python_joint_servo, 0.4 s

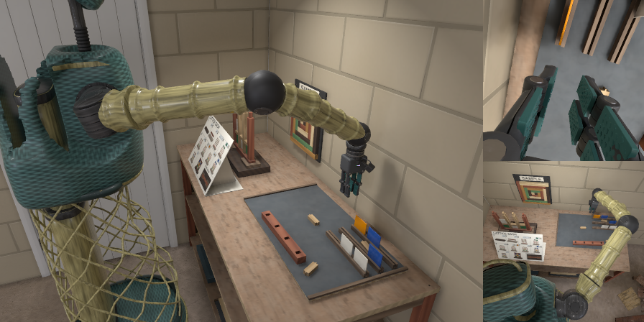R joints 106 37 41 69 -60 -61 110, 905 -415 976, 0 1 -100, -100 3 0, 26. Torso joints 788. Base. Camera 125 -1334 1670, 31 84 -44, 94 -35 -2
arm.servo_j([1.853, 0.647, 0.714, 1.198, -1.047, -1.057, 1.911])
arm.gripper.move(0.026)
torso.move(0.788)
base.move(0.000, 0.000, 0.000)

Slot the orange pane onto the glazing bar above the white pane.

arm.servo_j([1.751, 0.667, 0.745, 1.048, -1.034, -1.056, 1.779])
